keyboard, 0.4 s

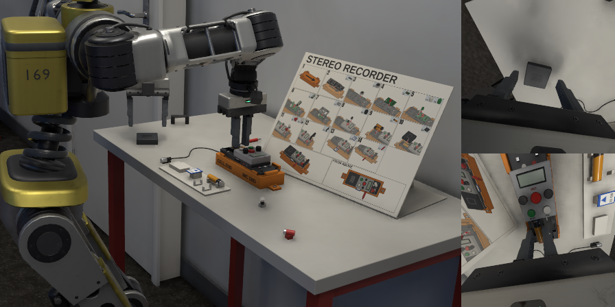R 47 551 1671, 0 100 1, -84 0 -55, 18. L -196 563 1843, 0 100 -7, 99 0 13, 76. Base. Camera 615, 1 33 94, 100 -4 0

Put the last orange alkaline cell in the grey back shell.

R> a2 r24 s8 q1 z6
